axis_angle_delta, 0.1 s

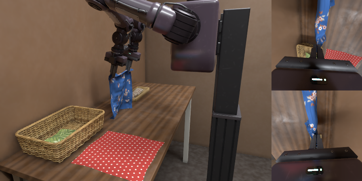R 474 -186 263, 29 0 -96, 96 0 29, 2. L 472 11 263, 29 1 -96, -96 0 -29, 2. Base. Camera -73 930 489, 39 -88 -29, -92 -40 -3

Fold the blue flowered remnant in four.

right position: 2.2 0.0 2.6; rotation: -0.03 -1.00 0.00 3.1; gripper: 0.3
left position: 2.2 0.0 2.6; rotation: -0.05 -1.00 0.00 3.3; gripper: 0.3
base: 0.0 0.0 0.0
